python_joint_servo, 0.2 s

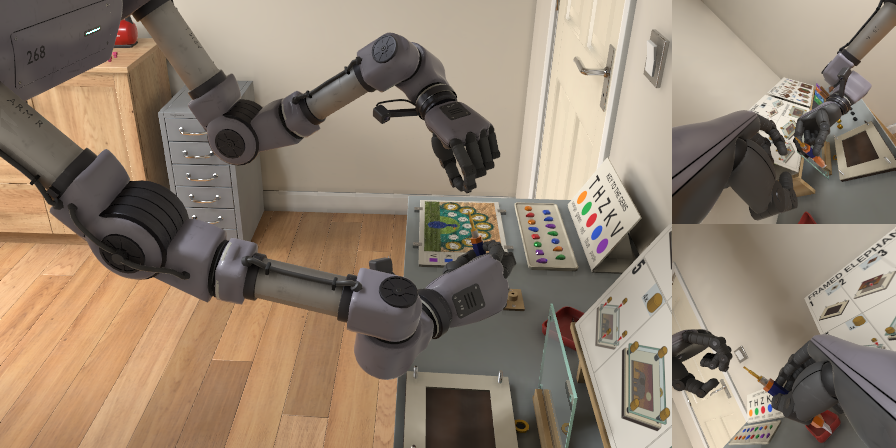R joints 36 -8 43 97 -53 -42, 641 72 192, -1 98 -19, 91 8 40, 8, tips 15 34 124, 21 58 125, 5 57 125, -12 43 56, -28 40 51. L joints 23 4 101 47 -77 -49, 610 150 249, 36 -26 -90, -49 77 -42, 11, tips 15 -28 108, 23 -65 110, 5 -43 74, -11 -40 66, -27 -37 59. Torso joints 632. Base. Camera 703 -782 712, -27 83 -49, 96 29 -3
right.servo_j([0.636, -0.135, 0.757, 1.700, -0.926, -0.730])
right.gripper.move(0.008)
right.move_thumb(0.015, 0.034, 0.124)
right.move_index(0.021, 0.058, 0.125)
right.move_middle(0.005, 0.057, 0.125)
right.move_ring(-0.012, 0.043, 0.056)
right.move_little(-0.028, 0.040, 0.051)
left.servo_j([0.406, 0.066, 1.755, 0.819, -1.338, -0.859])
left.gripper.move(0.011)
left.move_thumb(0.015, -0.028, 0.108)
left.move_index(0.023, -0.065, 0.110)
left.move_middle(0.005, -0.043, 0.074)
left.move_ring(-0.011, -0.040, 0.066)
left.move_little(-0.027, -0.037, 0.059)
torso.move(0.632)
base.move(0.000, 0.000, 0.000)

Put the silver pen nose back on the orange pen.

right.servo_j([0.634, -0.134, 0.761, 1.699, -0.926, -0.727])
right.gripper.move(0.000)
right.move_thumb(0.019, 0.069, 0.107)
right.move_index(0.020, 0.042, 0.118)
right.move_middle(0.005, 0.037, 0.113)
right.move_ring(-0.012, 0.042, 0.056)
right.move_little(-0.027, 0.040, 0.051)
left.servo_j([0.418, 0.144, 1.723, 0.790, -1.383, -0.750])
left.gripper.move(0.012)
left.move_index(0.022, -0.066, 0.110)
left.move_little(-0.027, -0.038, 0.059)
